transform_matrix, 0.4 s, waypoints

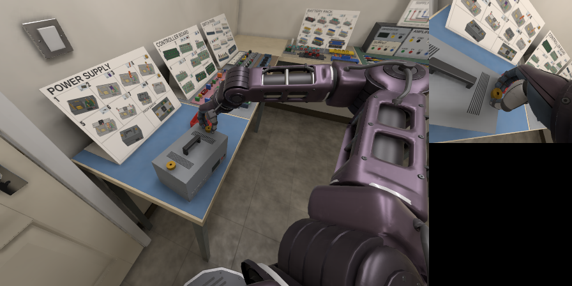R 482 -238 132, 0 0 -100, 98 18 0, 24, tips 13 21 105, 21 58 105, 5 57 105, -8 35 47, -18 35 43. Base. Head -31 46. Camera 120 -45 481, 60 -36 -72, -51 -86 0
matrix: -0.184 0.983 -0.004 0.482 0.983 0.184 0.000 -0.238 0.000 -0.004 -1.000 0.132; gripper: 0.024; thumb: 0.013 0.021 0.105; index: 0.021 0.058 0.105; middle: 0.005 0.057 0.105; ring: -0.008 0.035 0.047; little: -0.018 0.035 0.043
base: 0.000 0.000 0.000
head: -0.538 0.798

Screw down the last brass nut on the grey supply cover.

matrix: -0.837 0.547 -0.003 0.483 0.547 0.837 0.002 -0.239 0.003 0.000 -1.000 0.132; gripper: 0.025; thumb: 0.012 0.021 0.105; index: 0.020 0.058 0.105; middle: 0.005 0.058 0.105; ring: -0.008 0.034 0.054; little: -0.018 0.034 0.047
